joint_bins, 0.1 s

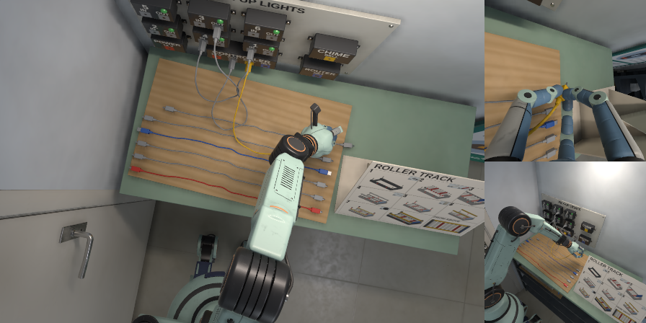R joints 10 23 107 100 -27 -4, 558 -225 1003, 43 -56 -71, -52 -80 31, 3, tips 0 -13 146, 3 2 141, -8 9 146. Torso joints 270. Base. Camera 347 27 2015, 8 -1 -100, 17 -98 2

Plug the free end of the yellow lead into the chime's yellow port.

132 119 132 128 142 115 0 128 126 129 130 129 130 126 129 130 128 128 128 128
